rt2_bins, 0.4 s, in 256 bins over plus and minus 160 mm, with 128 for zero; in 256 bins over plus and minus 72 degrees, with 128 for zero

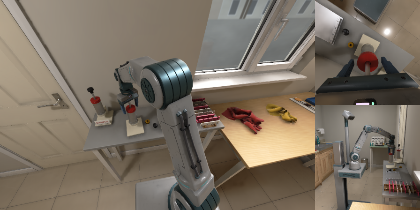R 527 223 212, 0 0 -100, -60 80 0, 82. Base. Camera 6 137 684, 74 -12 -67, -16 -99 0

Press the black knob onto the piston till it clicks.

0 128 128 145 128 128 151 64 128 128 128
